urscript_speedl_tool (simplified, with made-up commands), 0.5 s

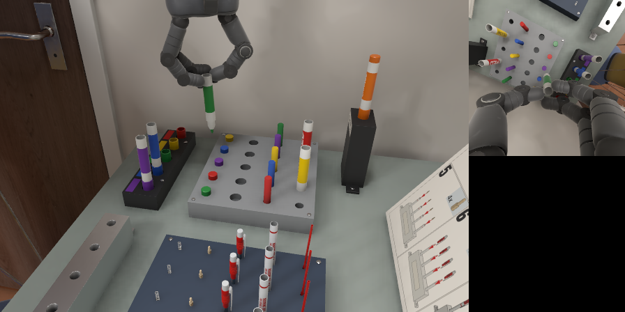R -47 252 623, 2 100 0, -99 2 -17, 1, tips 0 -15 159, 15 16 162, -15 1 155. Camera 418, 0 55 84, 100 1 0

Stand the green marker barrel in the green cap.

speedl(in_tool([-0.058, 0.148, 0.047, 0.00, 0.00, 0.00]), a=5)
rq_move(255)
set_thumb([0.000, 0.000, 0.000])
set_index([0.000, 0.000, 0.000])
set_middle([0.000, 0.000, 0.000])
